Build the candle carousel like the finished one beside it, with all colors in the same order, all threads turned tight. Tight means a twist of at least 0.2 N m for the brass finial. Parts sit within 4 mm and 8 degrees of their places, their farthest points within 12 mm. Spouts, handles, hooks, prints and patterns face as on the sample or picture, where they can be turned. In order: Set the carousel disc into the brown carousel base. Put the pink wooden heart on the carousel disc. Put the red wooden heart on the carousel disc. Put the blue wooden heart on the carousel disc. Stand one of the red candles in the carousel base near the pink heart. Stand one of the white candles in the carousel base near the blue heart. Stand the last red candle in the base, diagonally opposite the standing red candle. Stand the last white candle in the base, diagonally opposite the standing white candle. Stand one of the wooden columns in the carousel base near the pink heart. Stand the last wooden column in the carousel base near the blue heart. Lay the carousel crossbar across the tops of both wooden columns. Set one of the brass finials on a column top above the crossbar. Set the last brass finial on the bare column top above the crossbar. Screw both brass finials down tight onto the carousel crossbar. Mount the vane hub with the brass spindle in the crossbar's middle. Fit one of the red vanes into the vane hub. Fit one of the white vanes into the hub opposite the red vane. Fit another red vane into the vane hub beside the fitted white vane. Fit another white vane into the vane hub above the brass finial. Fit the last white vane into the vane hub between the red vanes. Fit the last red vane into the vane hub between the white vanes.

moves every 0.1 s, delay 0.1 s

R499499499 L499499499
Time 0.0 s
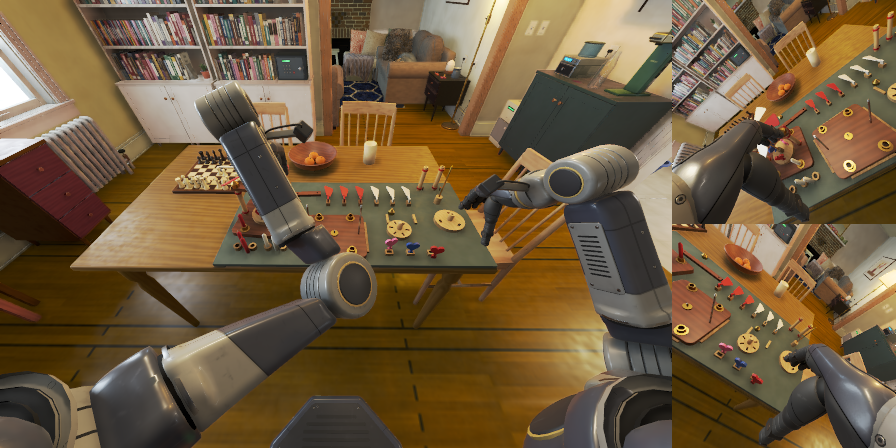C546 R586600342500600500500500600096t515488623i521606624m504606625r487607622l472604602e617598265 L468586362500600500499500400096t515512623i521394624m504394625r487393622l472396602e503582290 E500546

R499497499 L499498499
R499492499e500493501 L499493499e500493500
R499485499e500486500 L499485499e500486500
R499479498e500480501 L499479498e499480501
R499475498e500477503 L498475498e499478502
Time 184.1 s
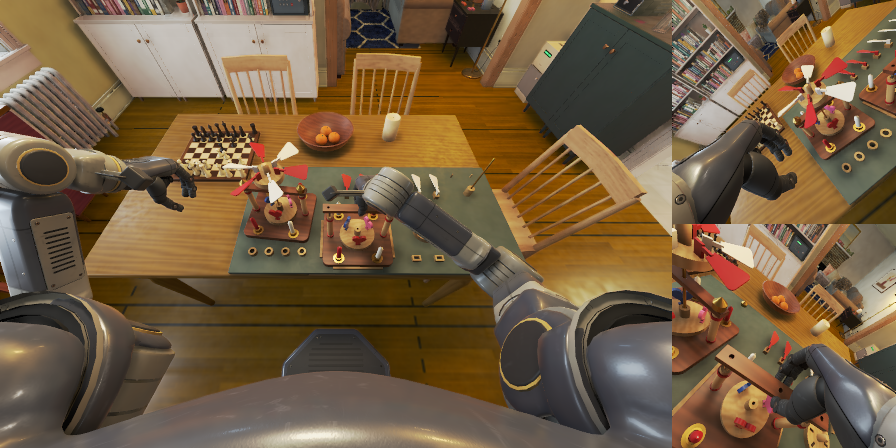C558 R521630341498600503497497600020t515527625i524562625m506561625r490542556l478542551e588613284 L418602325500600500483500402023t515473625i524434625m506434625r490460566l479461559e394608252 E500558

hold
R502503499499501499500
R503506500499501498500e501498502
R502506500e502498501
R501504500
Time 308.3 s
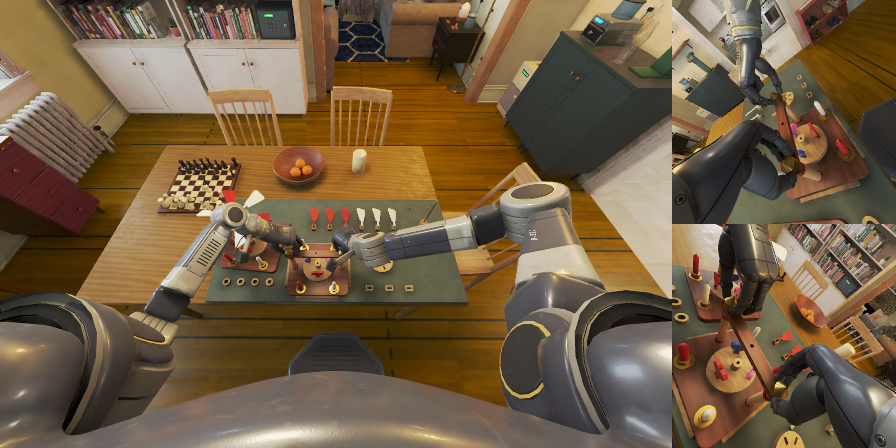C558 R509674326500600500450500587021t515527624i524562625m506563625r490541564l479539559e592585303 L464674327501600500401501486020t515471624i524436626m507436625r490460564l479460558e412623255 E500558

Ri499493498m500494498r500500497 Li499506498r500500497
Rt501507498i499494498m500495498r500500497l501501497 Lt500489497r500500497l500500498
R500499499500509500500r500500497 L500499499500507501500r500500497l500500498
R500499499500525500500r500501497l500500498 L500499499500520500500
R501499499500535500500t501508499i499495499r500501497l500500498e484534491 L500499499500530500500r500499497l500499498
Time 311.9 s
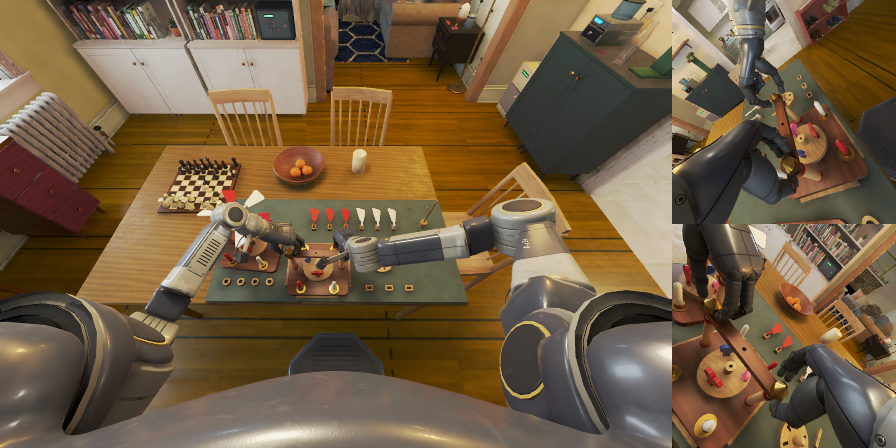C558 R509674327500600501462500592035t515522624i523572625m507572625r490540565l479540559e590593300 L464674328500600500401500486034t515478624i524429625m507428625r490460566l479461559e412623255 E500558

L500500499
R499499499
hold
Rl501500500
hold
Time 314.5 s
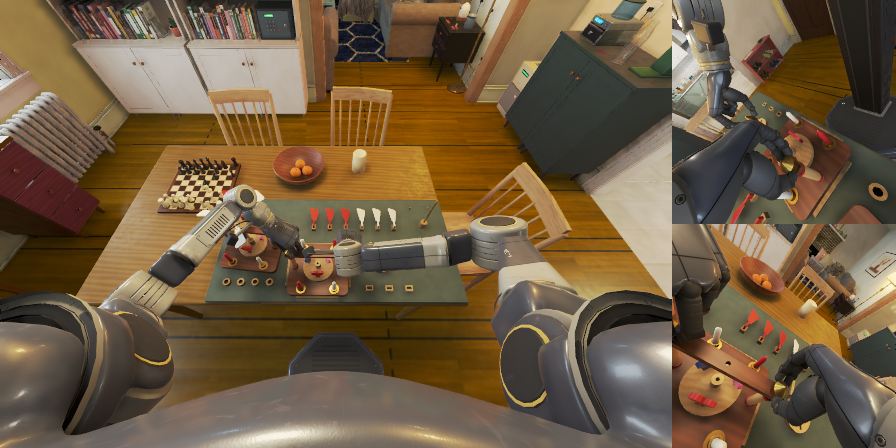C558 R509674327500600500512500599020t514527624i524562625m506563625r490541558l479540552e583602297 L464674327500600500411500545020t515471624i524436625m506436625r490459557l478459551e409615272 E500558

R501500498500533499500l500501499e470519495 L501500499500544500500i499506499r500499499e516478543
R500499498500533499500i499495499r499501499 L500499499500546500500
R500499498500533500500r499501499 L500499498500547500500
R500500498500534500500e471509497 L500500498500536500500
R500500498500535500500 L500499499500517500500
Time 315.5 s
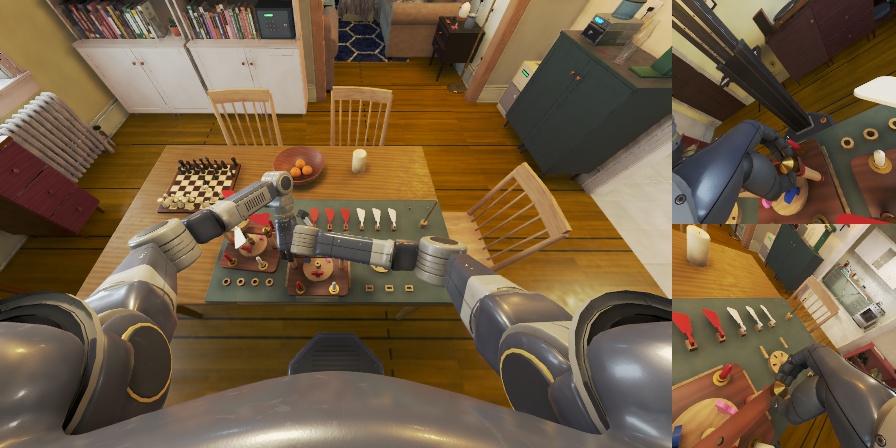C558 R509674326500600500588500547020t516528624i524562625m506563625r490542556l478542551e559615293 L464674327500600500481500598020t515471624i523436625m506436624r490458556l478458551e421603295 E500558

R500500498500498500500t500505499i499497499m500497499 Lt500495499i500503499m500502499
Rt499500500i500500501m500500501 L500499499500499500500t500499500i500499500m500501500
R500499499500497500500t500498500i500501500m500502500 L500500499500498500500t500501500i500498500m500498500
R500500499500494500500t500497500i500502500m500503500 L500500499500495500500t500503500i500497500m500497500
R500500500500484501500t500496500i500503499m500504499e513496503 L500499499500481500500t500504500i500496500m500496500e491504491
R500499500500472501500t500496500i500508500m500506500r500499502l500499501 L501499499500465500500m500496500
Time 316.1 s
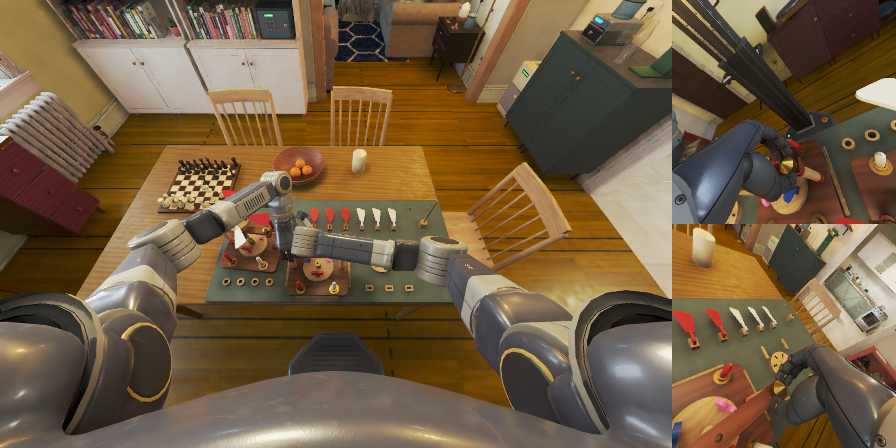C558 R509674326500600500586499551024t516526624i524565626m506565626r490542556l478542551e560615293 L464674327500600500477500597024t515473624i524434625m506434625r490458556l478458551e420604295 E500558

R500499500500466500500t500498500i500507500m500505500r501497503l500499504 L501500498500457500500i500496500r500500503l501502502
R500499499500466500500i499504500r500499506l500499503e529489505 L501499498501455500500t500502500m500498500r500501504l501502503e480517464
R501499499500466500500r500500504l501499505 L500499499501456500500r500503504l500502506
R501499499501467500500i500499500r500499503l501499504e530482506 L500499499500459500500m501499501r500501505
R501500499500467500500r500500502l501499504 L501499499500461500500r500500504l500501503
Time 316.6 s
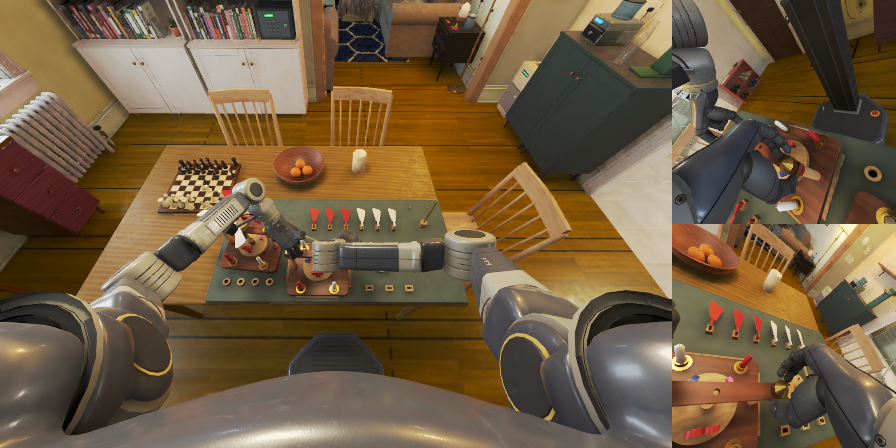C558 R509674327500600500543500590034t515523624i523572626m506571626r490540562l478540555e574610295 L464674327500600500417500555033t514477624i524429625m506430625r490459560l479460555e410612278 E500558

R501499499500467500500r500500502l500500502e528477507 L501499499500464500500r500499503l501500502
R501499499500467501500r500500502 L501500499500466500500r500500502l501500502
R501499499500467501500r500500502l500500501e524471507 L501500499500469500500r500500502e506514467
R500499500500465500500 L501499498500481500500l500500501
R500499500500465500500
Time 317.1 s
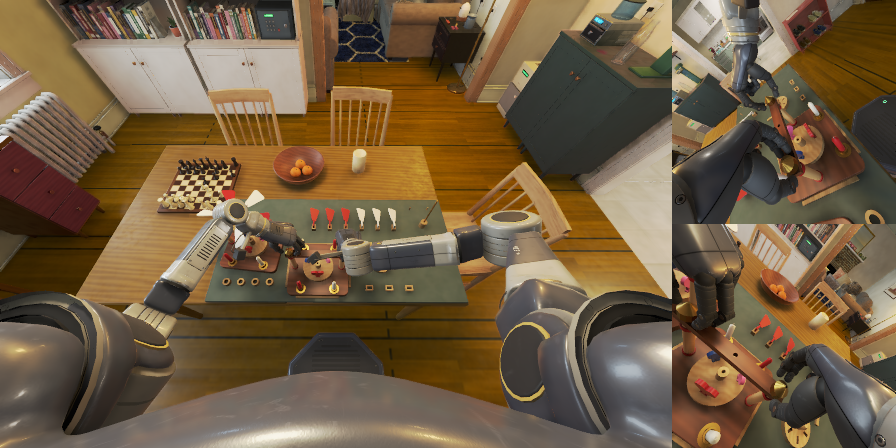C558 R509674326500600500482500598034t515523624i524571626m506571626r490540565l478539559e588597298 L464674327500600500400500491034t514477624i524429625m507429626r490460565l479461559e410622257 E500558

R500500499500478501500e509477507
hold
R499499499
R500499499500500500500 L500499499
hold
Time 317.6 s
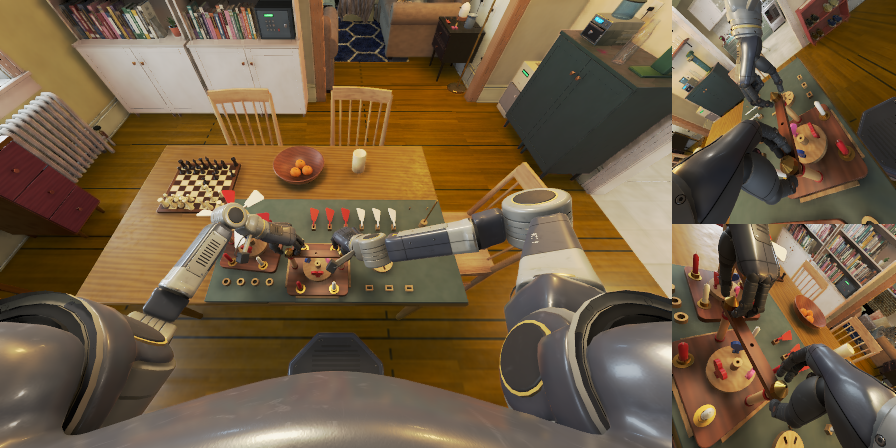C558 R509674326500600500450500587034t515523624i524571626m506571626r490540566l478539560e593587301 L464674327500600500401500486034t514477624i524429625m507429626r490460566l479461559e411622255 E500558

Rt500503501i500495500m500495500 Lt501497501i500504500m500505500
Rt500504501i500494500 Lt501496501i500505500
Rt499505500i500494500m500494500 Lt500495500i500505500m500506500
Rt499506500i500494500m500494500 Lt500494500i500505500m500506500
Rt500506500i500494500m500494500 Lt500494500i500505500m500506500
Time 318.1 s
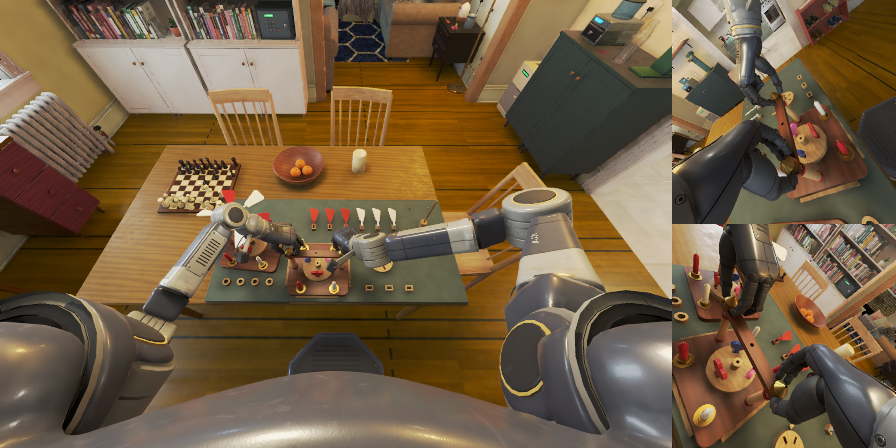C558 R509674326500600500450500587025t515526625i524565626m506566626r490540566l478539560e593587301 L464674327500600500401500486025t515474625i524433626m507434626r490460566l479461559e411622255 E500558

Rt500501500m500499500 Lt500500499i500506500m500501500
Rt500506498i499497498m500498498l500500499 Lt500495498i500502499m500503498
R500500499t501510497i499495498m500496498r500501498l500500498 Lt501490497i499503498m499505497r500500498l500500498
Rt501514496i499494498m500494497r500500497l501500497 Lt501488497i499504498m499506497r500500497l501500497
Ri499494498r500500497 Lt501491498i499503499m500504498r500500497
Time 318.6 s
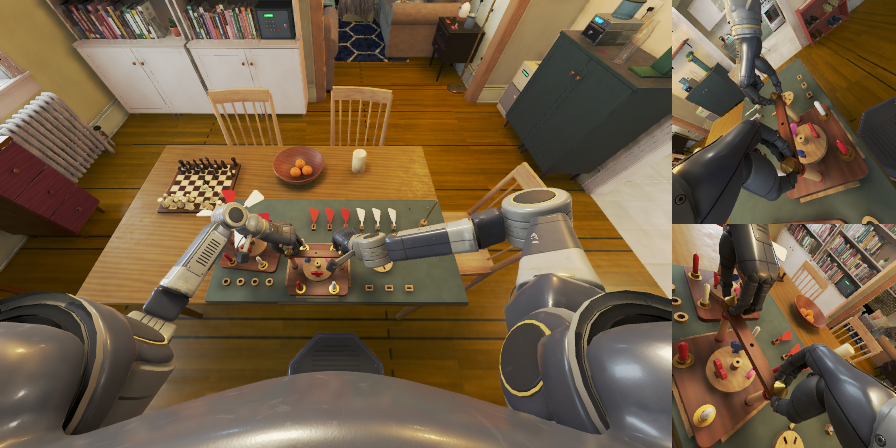C558 R509674326500600500450500587020t515528625i524562626m506563625r490540565l478539559e593587301 L464674327500600500401500486021t515472624i524436625m506437625r490460565l478461559e411622255 E500558

R500499499500503500500r500500497l501501497 L501499498500502500500i499504499m500504499r500500497l501499497
R500499499500517500500t501512497r500500497 L501499498500513500500r500500497
R500499499500531500500r500500497l500500498e487531490 L501499498500526500500r500500497l500500498
R500499499500536500500r500500497l500500498 L500499499500533500500t501490498m500505498r500500497l500500498
R500499499500536500500e476531493 L500499499500535500500t501489498i500505499l500499498
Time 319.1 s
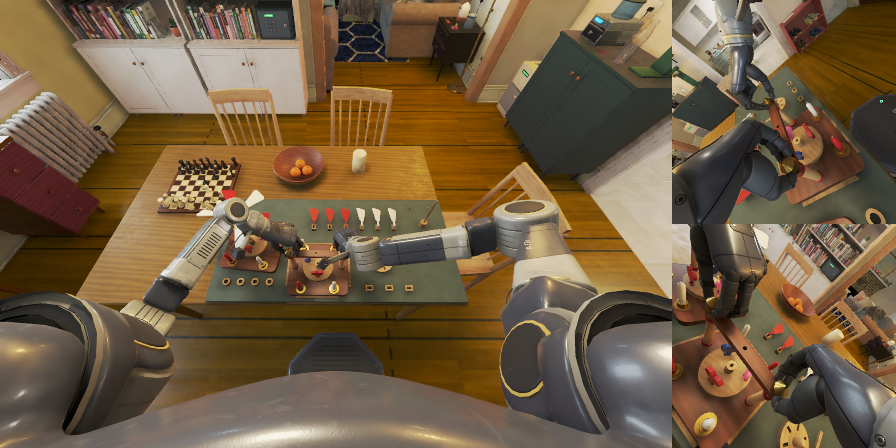C558 R509675326500600500472500596020t514528625i524562625m507563625r490540560l479540555e590595299 L464674327500600500400500506021t515472624i523436625m506437625r490460560l479460555e409619262 E500558

R500499499500535500500t503512497r500501498l500501498 L500499498500537500500t500489497m500505498r500499498l500499498
R500499499501533500500 L500499498500539500500r500499498l500499498
R500499499501533500500e471519495 L500500498500543500500e514478543
R500499498500533500500r500501499l500501499 L500500498500545500500
R500499498500533499500 L500499499500546500500t501488497m500506498r499499499l500499499
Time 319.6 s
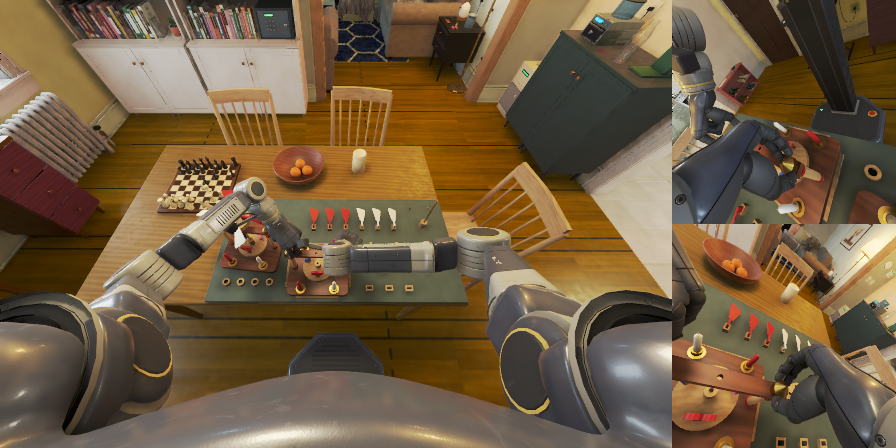C558 R509674326499600500536500593020t514528625i524562625m507563625r490541558l478541552e576609294 L464674327500600500429500571020t515472624i524436625m506437625r490459557l478459551e412609283 E500558

R500499499500534499500e469511497 L500499499500544500500
R500499499500535500500r499501499 L500499499500527500500
R500499498500533500500 L500499499500509500500
R500499498500520500500
R500499498500507500500
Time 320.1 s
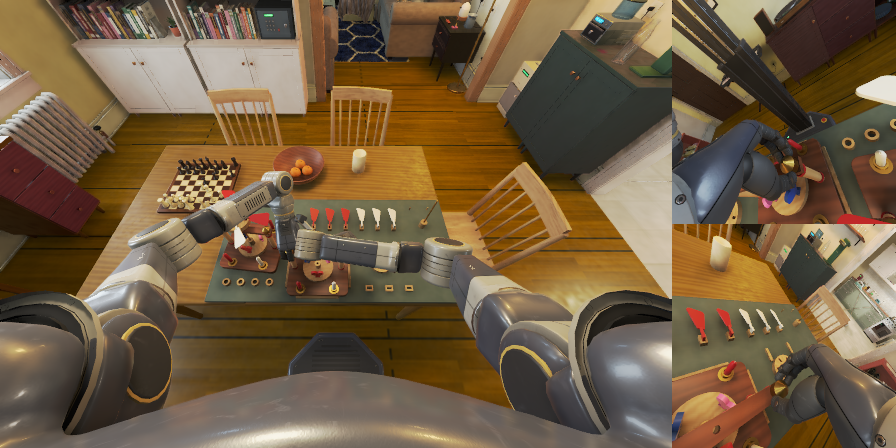C558 R509674326500600500585500553020t515528625i524562625m507563625r490542556l478542551e560615292 L464674327500600499481501598020t515472624i524436625m506437625r490458556l478458551e420603295 E500558

hold
hold
R500499499t501506498i499497499m500497499 Lt500494499i499503499m500503499
R500499499500499500500t499500500i500499500m500500501 Lt500501500i500501500m500501500
R500499499501498500500t500498500i500501500m500502500 L500499498501499500500t500502500i500499500m500499500
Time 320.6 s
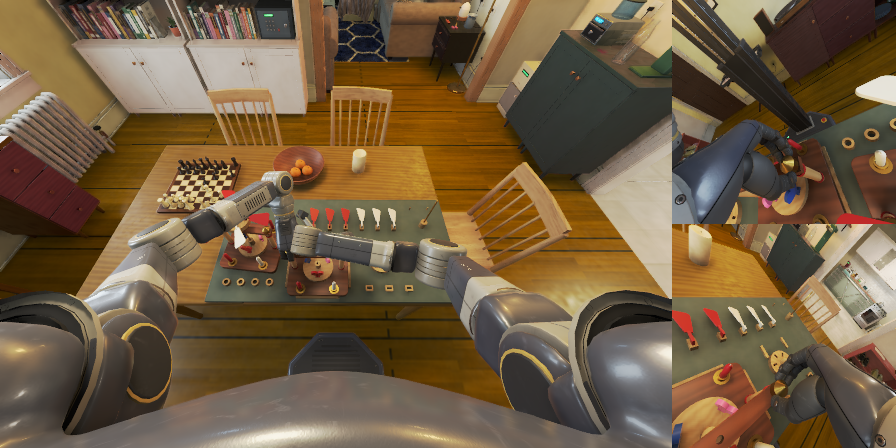C558 R509674326500600500588500548020t516529624i524563625m507563625r490542556l478542551e559616292 L464674327500600499481501598020t515472624i524436626m506437626r490458556l478458551e421603295 E500558

R500499499501495500500t500497500i500503500m500503500e503497503 L500499499501495500500t500502500i500497500m500497500
R500499499500484500500t500497500i500504500m500504499 L500500499500480500500t500503500i500496500m500496500
R500499500500472500500t500495500i500507500m500506500r500499502l500499501 L500500499500465500500t500505500i500494500m500493500r500501502l500501501e483510480
R501500499500467500500r501497503l500500503 L500500498500457500500t500503500r501503503l501503503
R501500498500466500500t500498500i499503500r500499506l500499504e530489504 L501499498500455500500r500501506l500501504
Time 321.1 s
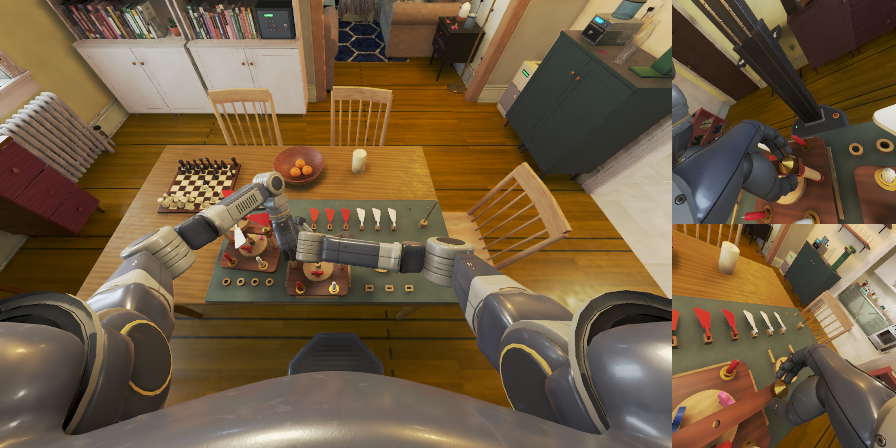C558 R509674326500600500574500567030t515524625i525568626m507569625r490542557l478541552e564615293 L464675327500600500454500589030t514476624i524431626m506432626r490458556l478458551e416606290 E500558

R501499499500466500500r500500504 L501499498500456500500r500500504l500501503
R501499500500467500500r500500503l501497504e530483506 L501499499500459500500r500501503l501501505e488518460
R501499499500468501500r500500502l501498503 L501499499500462500500t501500500r500500502
R501499499500468501500r500500502l501499503e528477507 L501499499500464500500r500500502l501500504
R501499500500467500500r500500502 L501499499500466500500r500500502l500500502
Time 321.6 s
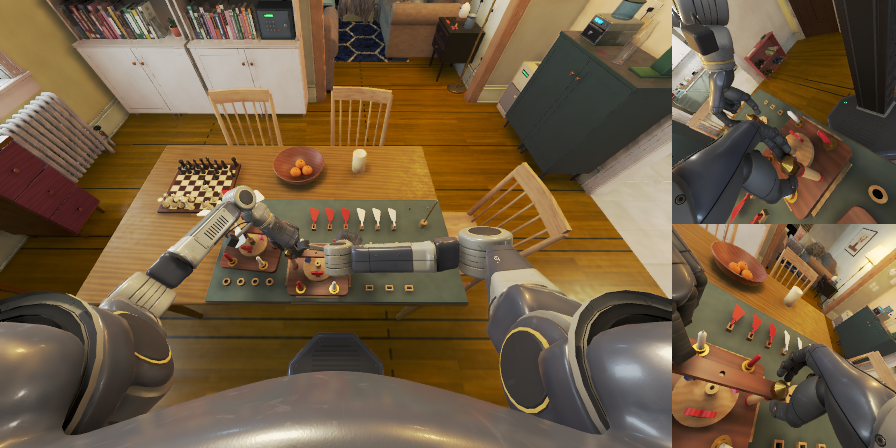C558 R509674326500600500520500598035t515522625i524571626m507571625r490540563l479539558e581607295 L464674327500600500404500529034t515478624i524429626m506428626r490461563l479461558e409616269 E500558

R500499499500466500500r500500502e524471508 L501499499500469500500r500500502
R500500499500464501500r500500502 L501499499500481500500
R500500499500465501500e517465510 Lr500499501
R500499500500478500500
R500499500
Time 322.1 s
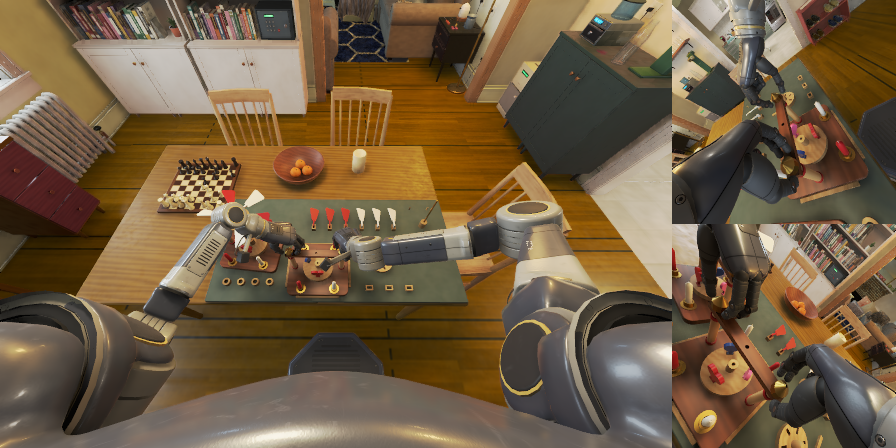C558 R509674327500600500456500590035t515522625i524571626m507571625r490540566l479539559e593591300 L464674328500600500401500486034t515478624i524429626m506428626r490460565l479461560e411622256 E500558

hold
hold
hold
hold
Rt500506500i500494500m500495500 L500500499t500495500i500506500m500506500
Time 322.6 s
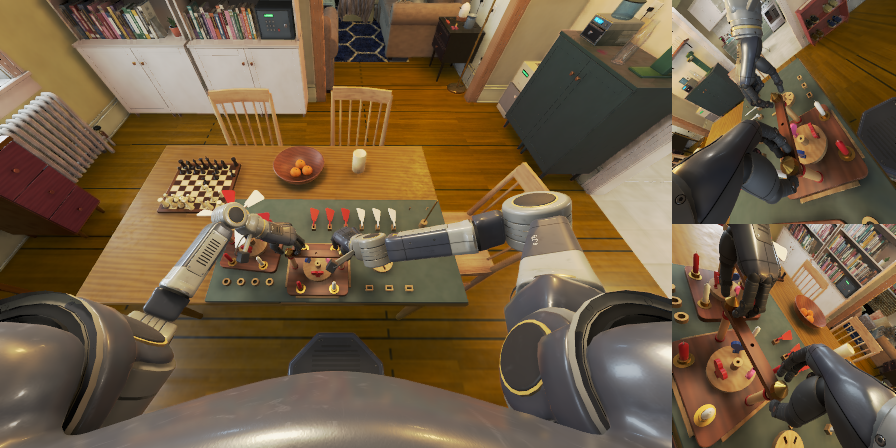C558 R509674326500600500450500587035t515522625i524571626m507571625r490540566l479539559e593588300 L464674327500600500401500486034t515478624i524429626m506428626r490460566l479461560e411622255 E500558

hold
Rt500505500i500494500m500495500 Lt500495500i500506500m500506499
Rt500505500i500494500m500495500 Lt500496500i500506500m500506500
Rt500500499i500494500m500495500 L500500498t500501500i500506500m500506500
Rt500499500m500494500 Lt500499500i500502500m500501500
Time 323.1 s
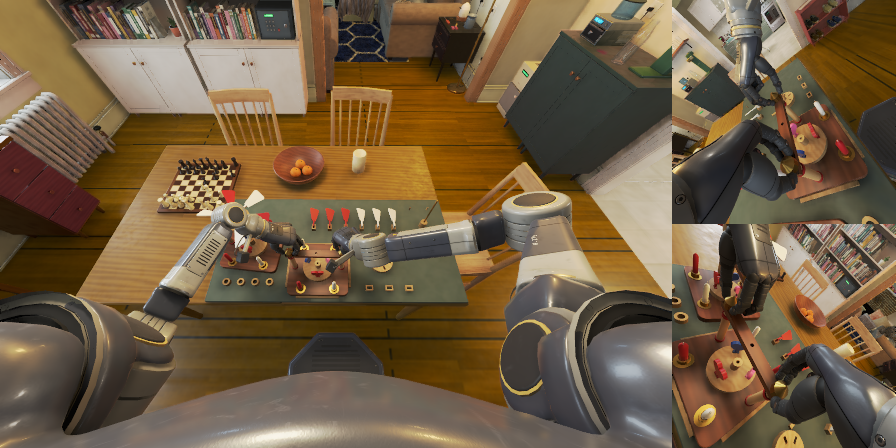C558 R509674326500600500450500587023t515527625i524564626m507565626r490540566l479539559e593588300 L464674327500600500401500486023t515473625i524436626m506436626r490460566l479461560e411622255 E500558

Rt500506499i499497499m500498499 Lt500494499i499503499m500501499
R500500499t501511498i499496498m499498498r500500498l500501498 Lt501489497i499504498m500503498r500500497l500499498
Rt501515496i499495498m499496497r500500497l501500497 Lt501487497i499506498m500505498l501500497
Rr500500497l501500497 Lr500500497l501499497
Ri499494498m500495498r500500497l501500497 Lm500506497r500500497l501499497
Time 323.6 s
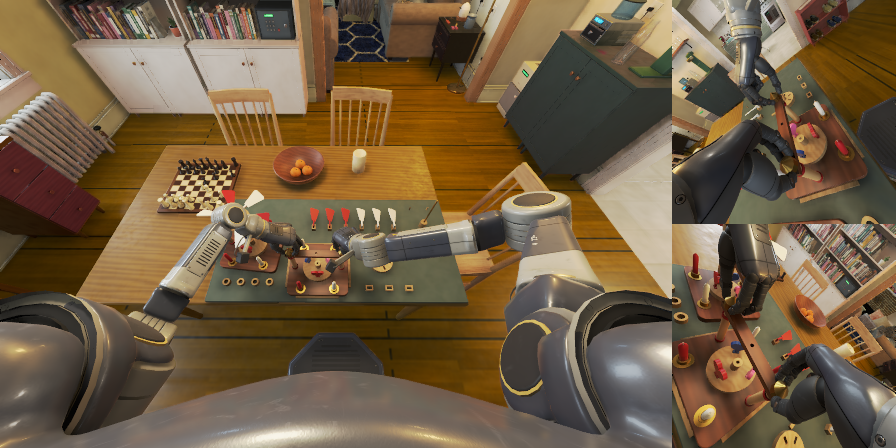C558 R509674326500600500450500587020t515528624i524562626m506563625r490540564l479539557e593588301 L464674327500600500401500486020t515472624i524437626m506436626r490460563l479461558e411623255 E500558

Rr500500497 Lr500500497
R500499500500509500500r500500497l500500498 L500500499500507500500m500505498r500500497l500500498
R500499500500525500500r500500497l500500498 L500499499500520500500
R500499499500535500500e483534490 L500499499500530500500r500499497l500500498e491482536
R500499499500537500500t502513497r500501498l500501498 L500500499500534500500
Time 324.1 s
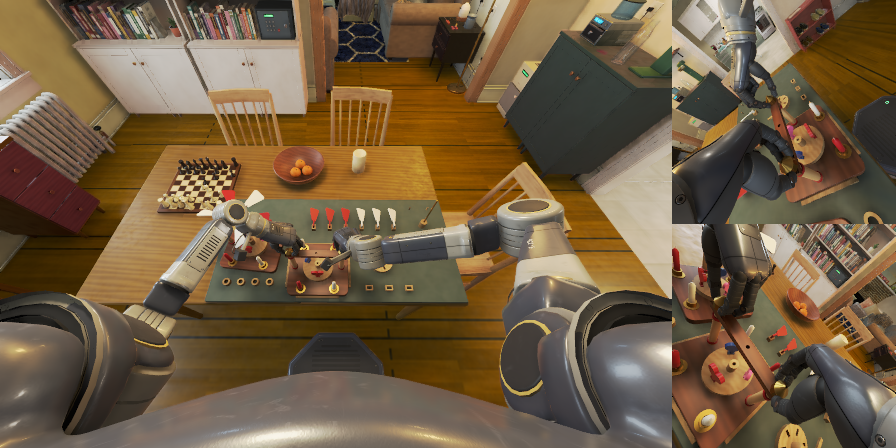C558 R509674327500600500466500594020t514528624i524562625m506563625r490540560l479539554e591594299 L464674327500600500400500500020t515471624i524437626m506437625r490460559l479460554e410620260 E500558

R500499499501535500500e474528493 L500500499500536500500
R500499499501533500500 L500499499500538500500i498507498r499499499l500499498
R500499499500533500500r499501499l500501499 L500499499500541500500
R501499499500533500500e470518495 L500500499501544500500e516479541
R501499499500533500500 L500500499501546500500t500490497i499507498r500499499l500499499
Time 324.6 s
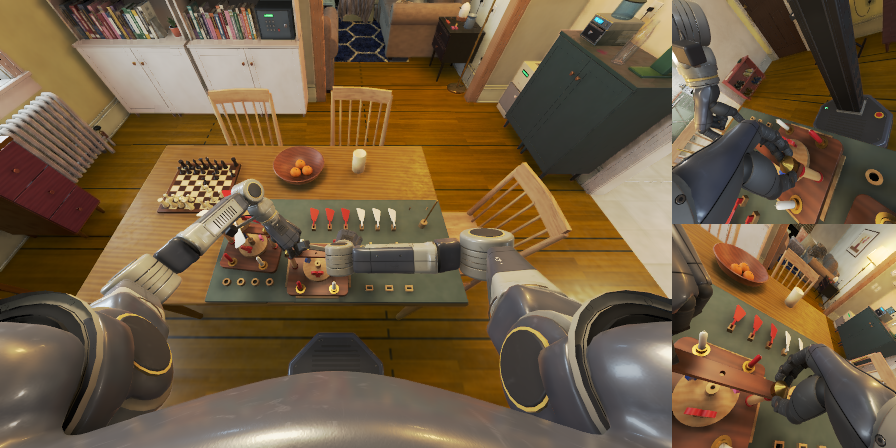C558 R509674327499600500531500595020t514528624i524562625m506563625r490541558l479540552e578610294 L464674327500600500424500565020t516471624i524437626m506437625r490458557l478459551e411610282 E500558

R500499499500533499500r500501499l500501500 L500499499500547500500
R500499498500534499500e468508498 L500499499500536500500
R500499498500535500500 L500499499500517500500
R500499498500528500500
R500499498500513500500 L500499499500500500500
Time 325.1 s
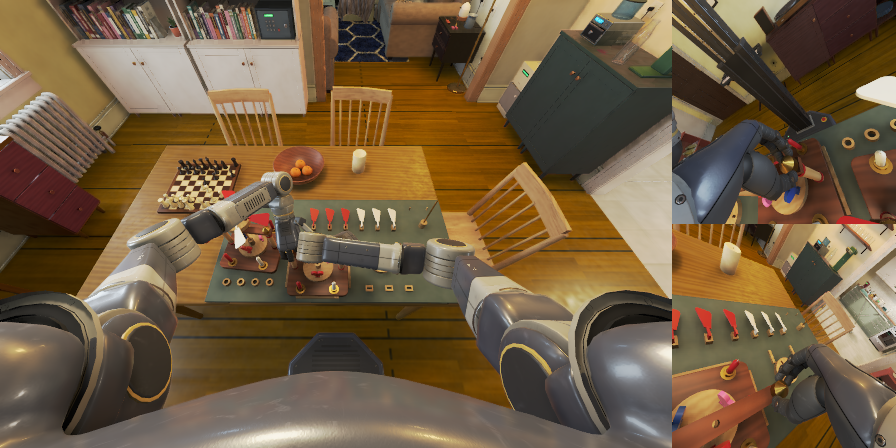C558 R508675326500600500582500558020t514529624i524562625m506564625r490542556l478542551e561616291 L464675327500600500481500598019t517471624i524437626m506437625r490457556l478458550e420603295 E500558

L500499499
Rt504512497i498493498r500501499
Lt498490497
Rt502506499i499496499m500497499 Lt499495499i499504499m500502499
Rt499500500i501500500m500500501r500499500 Lt501500500i500501500m500501500
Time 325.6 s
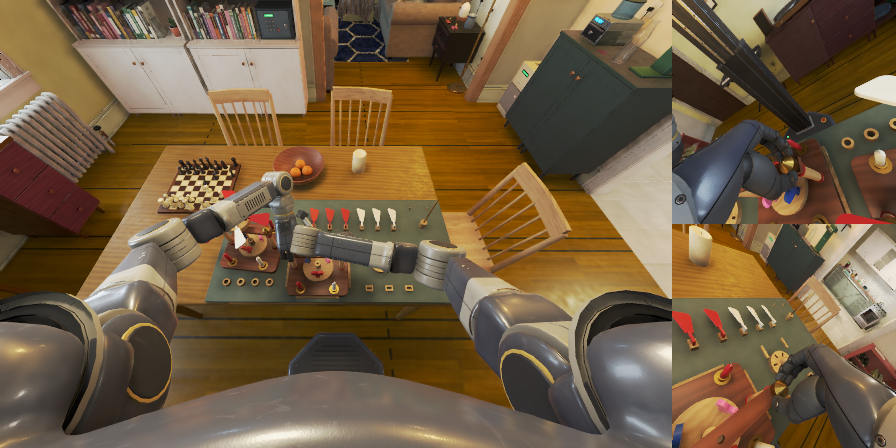C558 R509675326500600500588500548020t514529624i524563626m506564625r490543556l478542551e558616291 L464675327500600500481500598019t517471624i524437626m506437625r490457556l478458550e421603295 E500558

R501499499500498500500t499499500i500501500m500502500 L500499498500499500500t500502500i500499500m500499500
R501500499500497500500t500498500i500503500m500503500 L500499498500498500500t500503500i500497500m500497500
R500500499500490500500t500496500i500504500m500504500 L500500499500488500500t500503500i500496500m500496500
R500499499500478500500t500494500i500507500m500505500r500499502l500499501e518496503 L501500499500472500500t499505500i500493500m500494500r500501502l500501501e486507486
R501499499500469500500t501496500r500499504l501498505 L501499498500461500500t499503500r500503503l501502505
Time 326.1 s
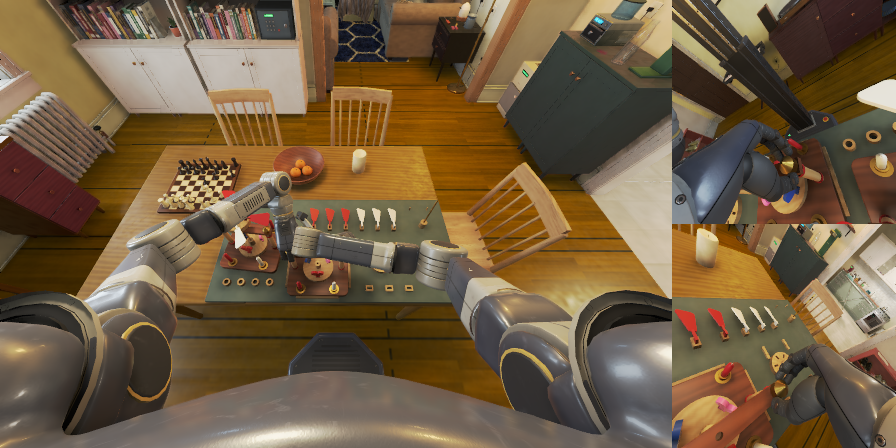C558 R509675326500600500584500554026t514526625i524566626m506568626r490542556l478542551e560616291 L464675327500600500473500596026t517475624i524433626m506434625r490457556l478458550e419604294 E500558

R501499499501466500500l500499503e531492503 L501499498500456500500r500502506l500501504
R500499499500466501500r500499506l501498503 L501499499501455500500t499500500i500500499r500501504l501502504
R500499499500466500500l501498503e531485505 L500499499500457500500l501501504
R501500499500467500500r500500504 L501499499500460500500t499500500r500500502l501501504
R501500499500468500500r500500502e529479506 L501500499500463500500r500500502e495517461
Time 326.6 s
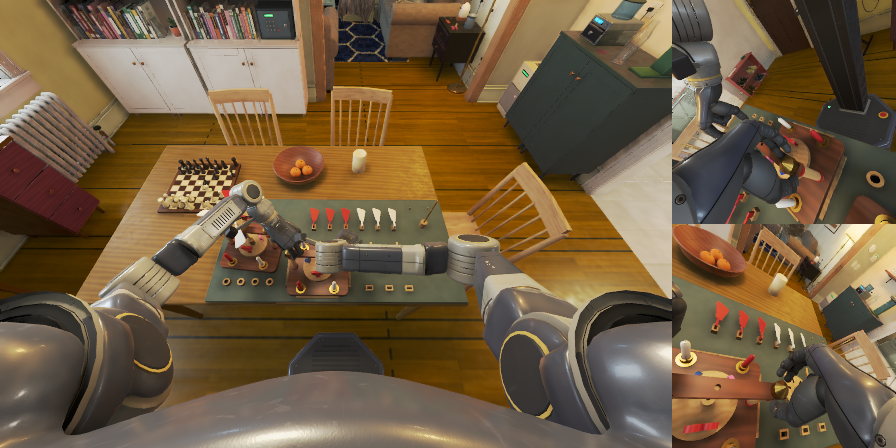C558 R509674326500600500537500593035t514522625i524572626m506571626r490540563l479539556e576611293 L464674327500600500413500548034t516478624i524429625m506429625r490460562l479461556e410613276 E500558

R501499500500468501500r500500502l500500501 L501499499500465500500r500500502
R501499500500467501500e527472508 L501499499500467500500r500500502l500500501
R500499499500465500500l500501501 L501499499500475500500r500500502
R500499499500463500500e520464511 L500499499500488500500
R500499499500471501500l500501501
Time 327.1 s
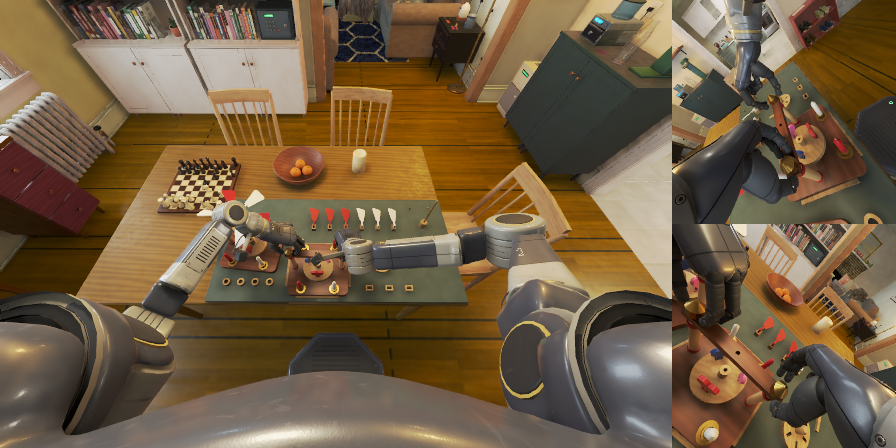C558 R509674327500600500475500597035t514522625i524572626m506571626r490540566l479538558e590597297 L464674328500600500401501488034t515478624i524429625m506429625r490460565l479461559e410622256 E500558

R501499500500486501500
hold
hold
hold
hold
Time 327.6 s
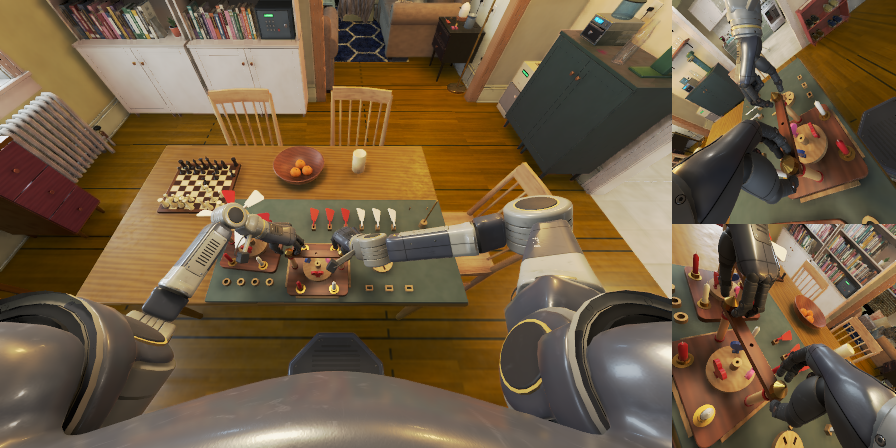C558 R509674326500600500450500587035t514522625i524572626m506571626r490540566l478539559e594590299 L464674327500600500401500486034t515478624i524429625m506429625r490460566l479461560e410622255 E500558

R500500499t501505500i499494500m500495500 Lt500496500i500503500m500504500
Rt501506500i499493500 L501500499t500495500i500504500m500505500
R500500499t500506500i500493500m500494500 L501500498m500505500
Rt500505500i500493500m500494500 Lt500496500i500504500m500505500
Rt500500499i500493500m500494500 Lt500496500i500504500m500505500
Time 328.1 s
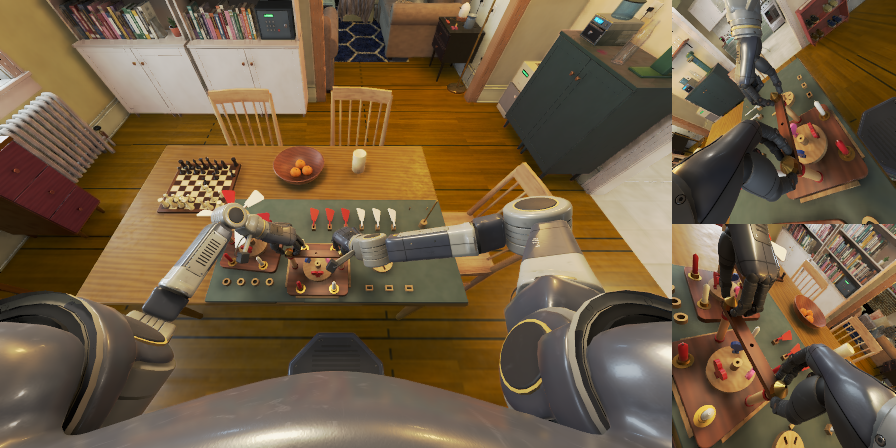C558 R509674326500600500450500587024t515527625i524565626m506566626r490540566l478539559e594590299 L464675327500600500401500486025t515474624i524433625m506434625r490460566l479461560e410622255 E500558

Rt500502499i500498499m500499499 Lt500501500i500504500m500505500
Rt501507498i499497498m500498498r500500499 Li500504501m500500499
Rt501513497i499496498m500496498r500500497l500500497 Li500504500
Rt501514497i499494498m500495498l501500497 Lt500494499i499500499m500503499
R500499499r500500497 Lt501490498i499502499m500506499r500499498l500499498
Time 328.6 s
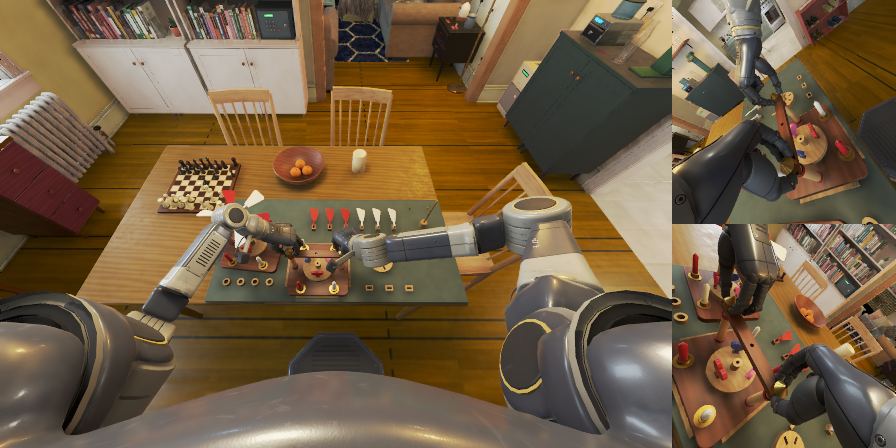C558 R509675326500600500450500587021t515528624i524562625m507563625r490540565l478539559e594590299 L464674327500600500401500486023t515474624i524437626m506436625r490460566l479461560e410622255 E500558

Rt501512497r500500497l501501498 Lt501491498m500505499r500500497l501500497
Rm499494498r500500497l501500498 Li500503499m500505498r500500497l501500497
R500499499500502500500r500500497l500500498 L500500499500502500500r500500497l501500497
R500499499500517500500r500500497l500500498 L500500499500513500500r500500497
R500499499500532500500e485531491 L500499499500526500500r500500497l500500498
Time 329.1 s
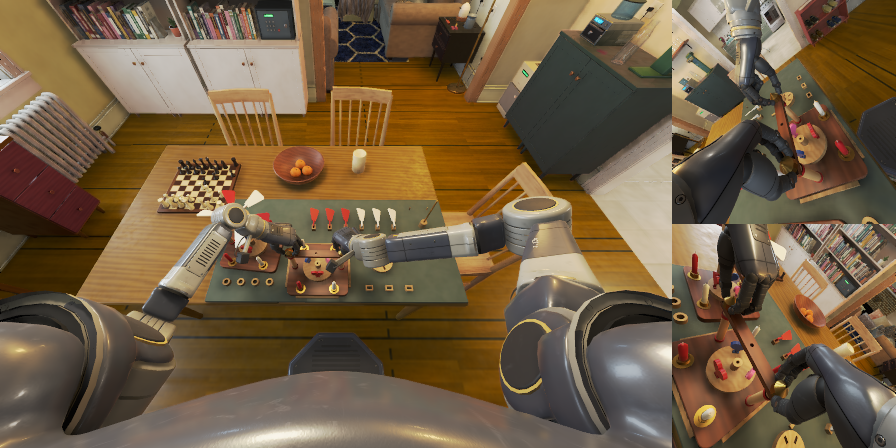C558 R509675326500600500452500587020t515528624i524562625m506563625r490540560l479540555e594590299 L464675327500600500401500487020t515472624i524437625m506437625r490460562l479461556e410622256 E500558

R500499499500537500500t503512497r500501498l500501498 L500499499500533500500t499492498i499503499r500500497l500500498
R500499500500536500500e474530492 L500500499500535500500
R501499499500534500500 L500500498500537500500r500499498l500499498
R501499499500533499500t506512497r499501499l500501499 L500499498500540500500t497492498i500504499m500505498
R501500498500533499500e469519496 L500499498500543500500t497491498i500505499m500506498e513478543
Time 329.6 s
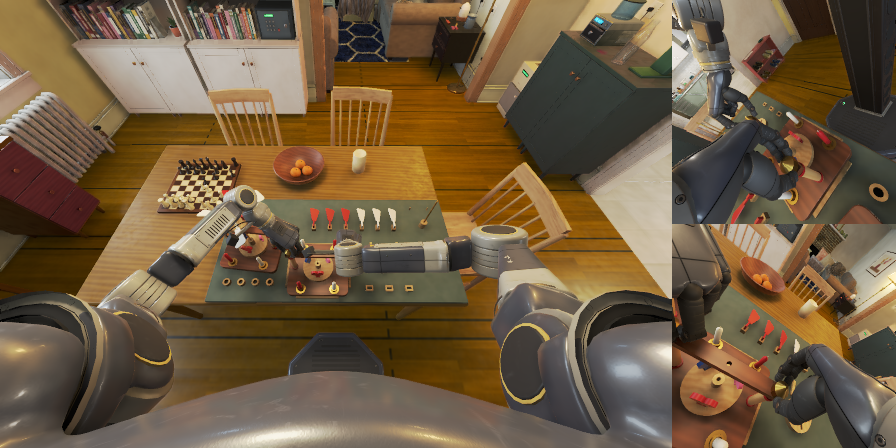C558 R508675326499600500512500599020t512528624i524561625m506564626r491541558l479541552e583607294 L464675327500600500411500545020t517472624i523436625m506438625r490460558l479460553e409614275 E500558

R501500498500532499500 L500500498500545500500t496489498i499506499r499499499l500499499
R501500498500533499500t506512497r500501499 L500499499501546500500t495489497i499504499
R501500498500534500500e469510497 L500499499500544500500r500499499l500499499
R501499498500535500500 L500499499500528500500t495489497r500499499
R501499498500534500500
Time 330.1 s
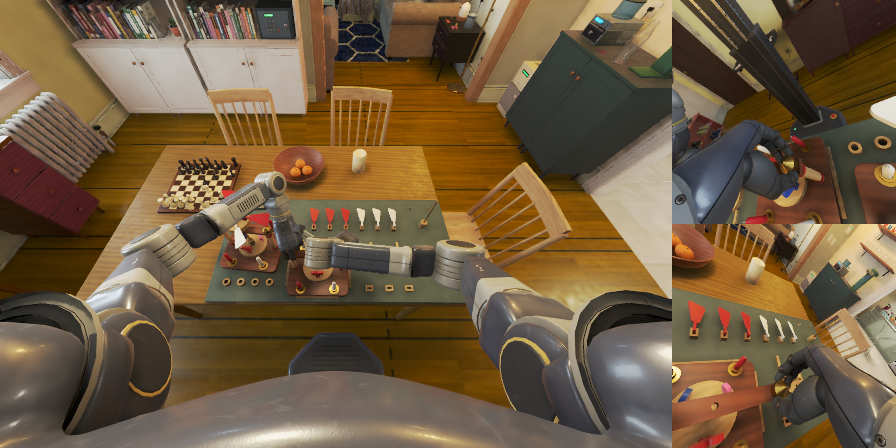C558 R509675326500600500568500573019t512529624i524561625m506564626r490542556l478542551e566616291 L464675327501600500472501596019t517471624i524436625m505438625r490458557l478459551e419604294 E500558

R500500497500521499500
R500500498500507499500t505511498r500501499
R500499498500501500500t505511497i498493498
hold
Rt504509498i498495499m500495498 Lt499493498m501504498r500499500
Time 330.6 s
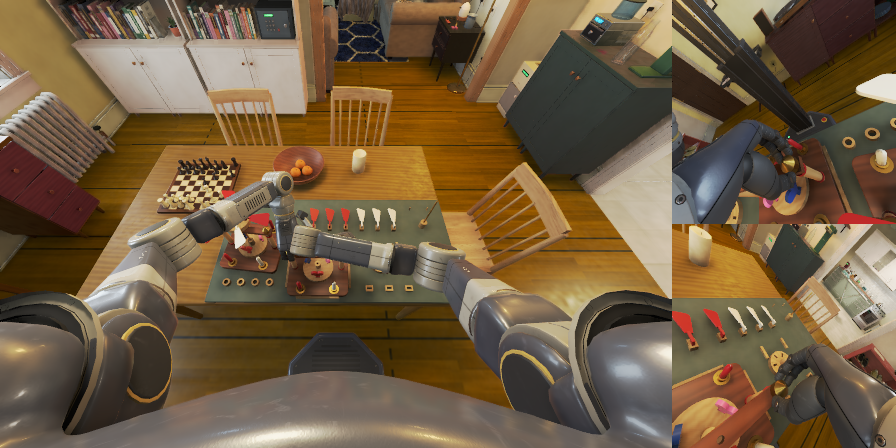C558 R509675326500600500588500548019t514529624i524562625m506563625r490543556l478542551e558617290 L464675327501600500481501598019t514471624i524436625m505439625r490458556l478458551e421603295 E500558

Rt501503500i500498500m500498500 Lt500498500i500502500m500501500r500499500
R500500498500499500500t500499500i500501500m500501500 Lt500501500i500499500m500499500r500501500
R500500499500498500500t500498500i500502500m500502500 L498500498500498500500t500502500i500498500m500498500r500501500
R500500499500495500500t500497500i500503500m500503500 L499500498500494500500t500503500i500496500m500496500
R500499499500484501500t500496500i500503500m500504500e514497503 L500500499501480500500t500503500i500495500m500496500
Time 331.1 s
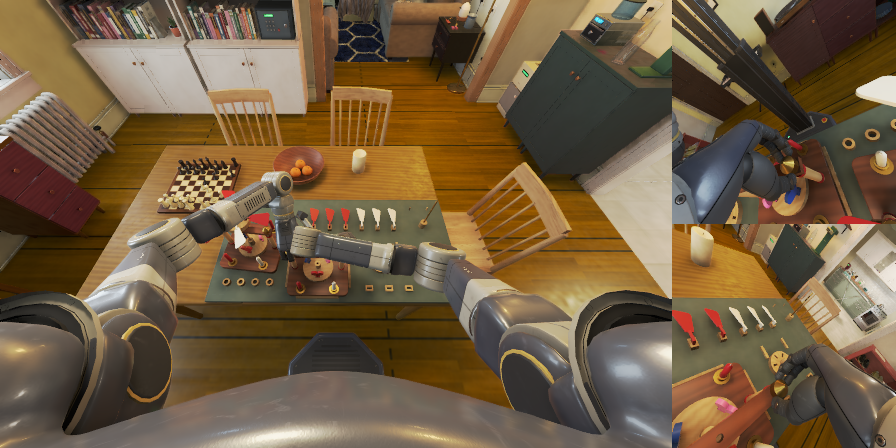C558 R509675326501600500587499549024t514527624i525565626m506565626r490543556l478542551e558617290 L464675327501600499479501598024t513474624i524434626m505437625r490458556l478458551e420603295 E500558

R500499500500472501500t501496500i499507499m500506500r500498504l501498502 L501499499501465500500t501505500i500495500m500492500r500500503l500501504e482510480
R501499500500466500500r500499503l501497503 L501499499500456500500t501503500i500497500r500501504l500501503
R501499499500465500500i499503500r500498506l500498505 L501499499500454500500t501501500m501496500r500501507l501502506
R501499499501466500500r500499504e531488504 L500500498500456500500t501500500r500501505l500501503e483519461
R501499499501467500500l500500503 L500499499500458500500r500501504l500500503
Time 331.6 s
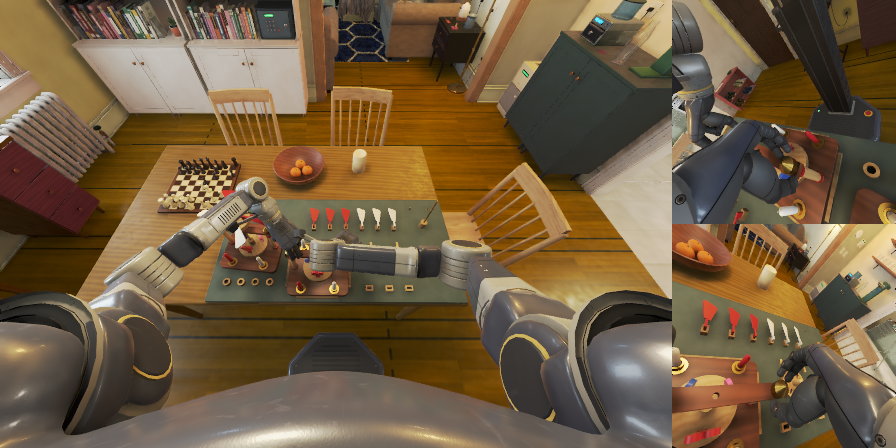C558 R509674326500600500549500587034t515523624i524572625m506572626r490540561l478539555e571615291 L464675327500600500421500561034t514478624i524429626m506428625r490459562l478460556e412610282 E500558

R501500499500468500500r500500502e530481506 L501499499500461500500r500500502l500500502
R500499500500468501500r500500502l501500502 L501499499500465500500r500500502l501501502
R500499500500467501500r500500502e527475507 L501499499500479500500l501500501
R501499499500467500500r500500502l500500502 Ll501500501
R501500499499465500500r500500502e522466511
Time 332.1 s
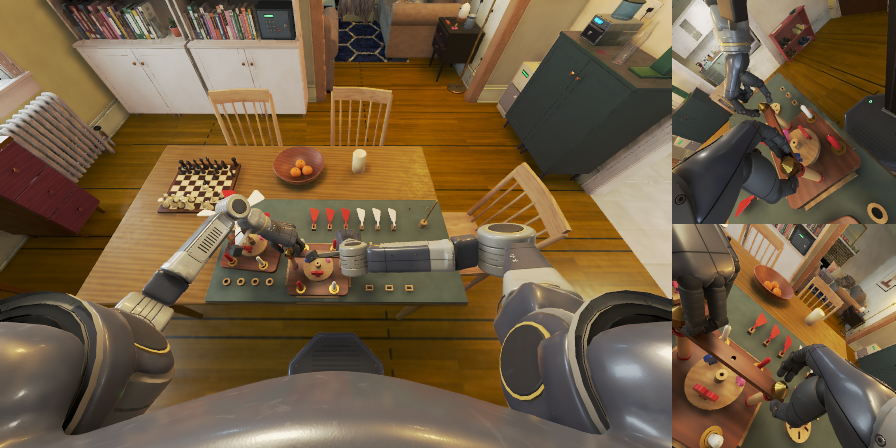C558 R509674327500600501488499599034t515523624i524571626m506572626r490540564l479539559e587604295 L464674327501600500400501509035t515478624i524428626m506428625r490460566l479461559e408619263 E500558

R500500500499465500500
R500499500500478501500 L500500499500500500500
R500499499500492501500
hold
hold
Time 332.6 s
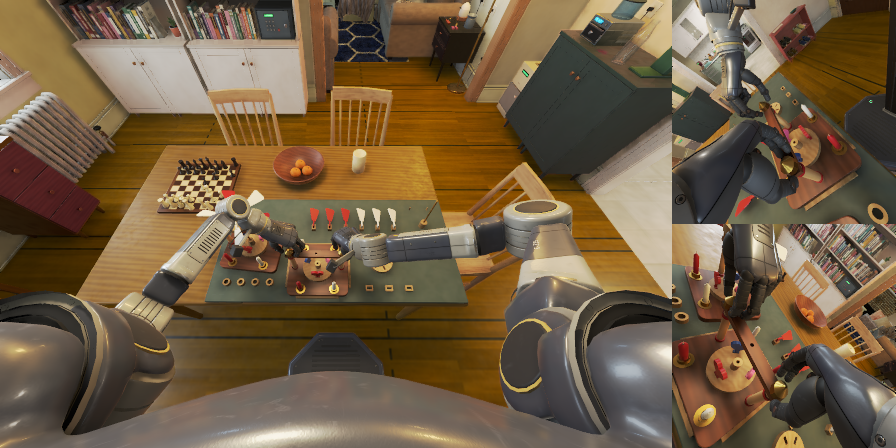C558 R509675326500600500450500587034t515523624i524571626m506572626r490540566l478539560e594591298 L464675327500600500400500509035t515478624i524428626m506428625r490460566l479461559e408619263 E500558

R500499499t500504500i500495500m500495500 Lt500495500i500505500m500504500
Rt500505500m500494500 Li500506500m500505500
Ri500494500m500494500 Lt500495500i500506500m500505500
Rt500504500i500494500m500494499 Lt500495500i500506500m500505500
Rt500499500i500494500m500494500 L500499499t500501500i500506500m500505500
